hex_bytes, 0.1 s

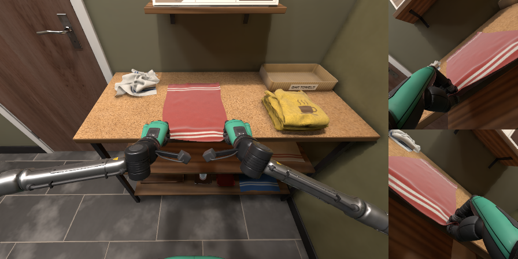R 118 443 368, 0 91 42, -4 -42 91, 0, tips 15 41 124, 21 50 126, 2 47 125, -13 47 122, -28 49 109. L -101 445 364, 2 91 42, -5 42 -91, 0, tips 14 -41 124, 22 -50 126, 3 -49 124, -13 -47 122, -28 -49 109. Base. Head 0 38. Camera 1257, 0 74 68, 100 0 0

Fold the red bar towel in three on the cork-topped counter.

8018047E181B8017FFFFF8008008008008008008008008008008008008008008008017FA7DF7F2800800FFF800800800800800800800800800800800800800800800800800800800800
